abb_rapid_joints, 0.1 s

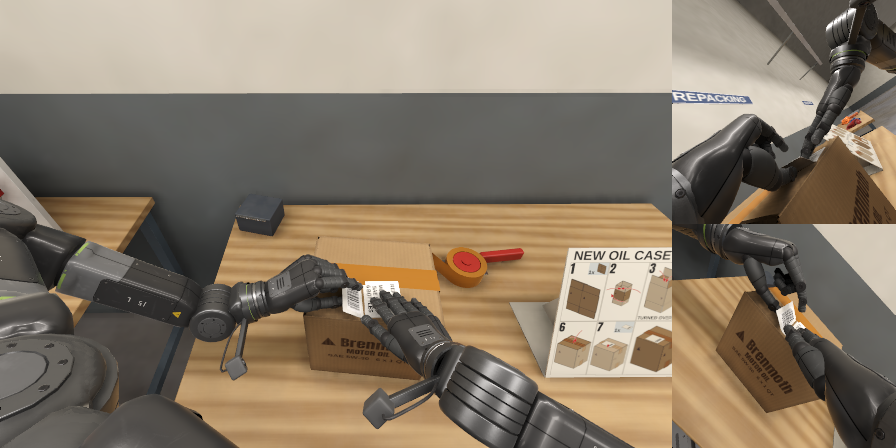R joints 46 21 -75 130 22 -85 48, 302 57 974, 7 6 -100, 73 68 9, 29, tips 55 104 74, 26 143 97, 4 154 101, -18 144 99, -39 121 88. L joints 62 79 -114 125 -111 -45 164, 342 169 1025, 59 -64 -50, -33 37 -87, 13, tips 15 -28 126, 15 -69 127, 7 -42 73, -10 -39 65, -22 -39 58. Torso joints 387. Base. Head 29 43. Camera 62 42 1484, 64 35 -69, 48 -88 0
T_ROB_R: MoveAbsJ [45.9,21.1,-74.9,130.2,21.9,-84.9,48.4], vmax, fine, tool0;
T_ROB_R: g_MoveTo 29.3;
T_ROB_R: Set_thumb [55.2,104.1,74.2];
T_ROB_R: Set_index [26.2,142.6,97.4];
T_ROB_R: Set_middle [4.2,154.1,101.0];
T_ROB_R: Set_ring [-17.6,143.8,99.2];
T_ROB_R: Set_little [-39.3,120.9,87.9];
T_ROB_L: MoveAbsJ [61.6,78.6,-114.5,124.9,-111.1,-45.5,163.8], vmax, fine, tool0;
T_ROB_L: g_MoveTo 12.5;
T_ROB_L: Set_thumb [14.6,-28.1,125.6];
T_ROB_L: Set_index [15.3,-68.9,126.7];
T_ROB_L: Set_middle [6.6,-42.5,72.9];
T_ROB_L: Set_ring [-9.7,-39.4,65.4];
T_ROB_L: Set_little [-21.9,-39.4,58.1];
Set_torso [387.3];
Set_base [0.0,0.0,0.0];
Set_head [28.5,43.5];

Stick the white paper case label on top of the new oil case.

T_ROB_R: MoveAbsJ [46.3,20.7,-74.9,129.1,24.4,-85.6,47.8], vmax, fine, tool0;
T_ROB_R: g_MoveTo 14.4;
T_ROB_R: Set_thumb [55.3,104.1,74.2];
T_ROB_R: Set_index [26.1,142.7,97.3];
T_ROB_R: Set_middle [7.3,140.4,114.5];
T_ROB_R: Set_ring [-17.6,146.8,93.6];
T_ROB_R: Set_little [-39.6,122.4,86.0];
T_ROB_L: MoveAbsJ [61.6,78.4,-114.4,124.8,-110.9,-45.4,163.7], vmax, fine, tool0;
T_ROB_L: g_MoveTo 16.3;
T_ROB_L: Set_thumb [15.9,-24.1,126.1];
T_ROB_L: Set_index [15.2,-68.2,126.6];
T_ROB_L: Set_middle [6.6,-42.6,73.3];
T_ROB_L: Set_ring [-9.7,-39.4,65.6];
T_ROB_L: Set_little [-21.4,-39.5,58.8];
Set_base [0.0,-0.2,0.0];
Set_head [28.4,43.5];
